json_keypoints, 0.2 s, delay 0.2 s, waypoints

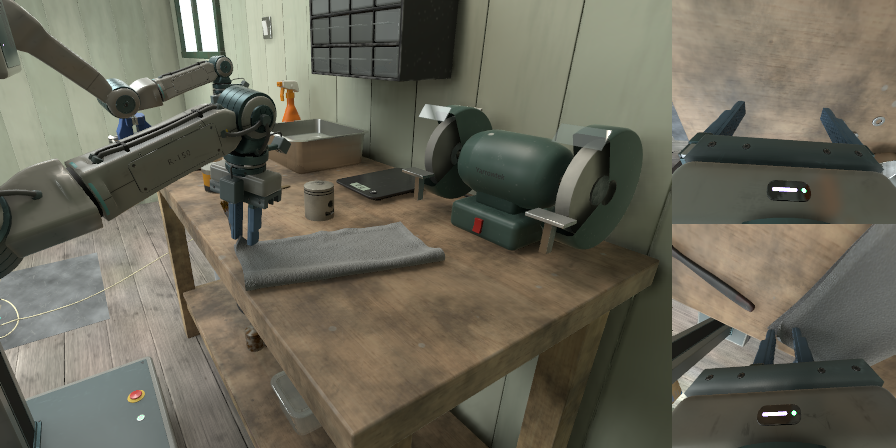R 427 -415 34, -7 12 -99, 51 -85 -14, 24. L 685 464 66, 0 0 -100, 0 -100 0, 110. Camera 230 -1034 327, 48 78 -40, 85 -53 -1
{"right": {"points": [435.8, -428.9, 153.0, 415.9, -395.9, 37.2, 438.3, -433.3, 31.1]}, "left": {"points": [685.1, 463.5, 186.1, 684.8, 398.6, 66.0, 684.8, 528.6, 66.1]}}

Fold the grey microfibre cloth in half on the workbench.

{"right": {"points": [426.6, -413.0, 146.5, 406.8, -379.9, 30.7, 429.2, -417.3, 24.6]}, "left": {"points": [684.8, 463.4, 186.4, 684.7, 398.4, 66.4, 684.6, 528.4, 66.4]}}
